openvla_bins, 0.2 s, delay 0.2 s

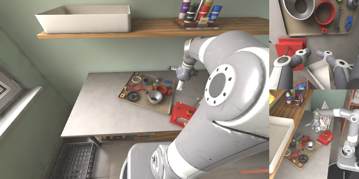R 309 -25 667, 11 60 79, 42 -75 51, 12, tips 0 -21 174, 30 121 160, 0 15 176, -30 117 164. Base. Camera 1504, 0 -68 -73

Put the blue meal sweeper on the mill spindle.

130 120 163 121 137 119 36 128 128 128 128 128 128 128 128 128 128 128 128 128 128 128
